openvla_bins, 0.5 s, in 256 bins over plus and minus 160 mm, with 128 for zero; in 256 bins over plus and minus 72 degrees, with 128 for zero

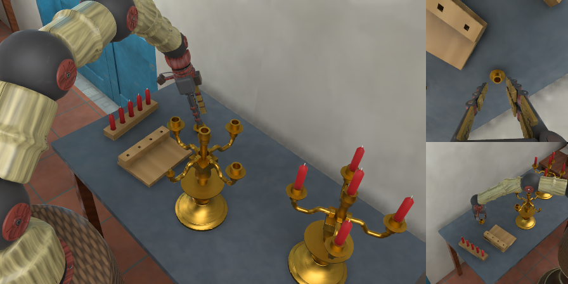R -49 -95 1359, 25 71 66, 1 -68 73, 47. Base. Camera 1700, 4 -72 -70

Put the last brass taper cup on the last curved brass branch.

129 130 131 128 128 128 90 128 128 128
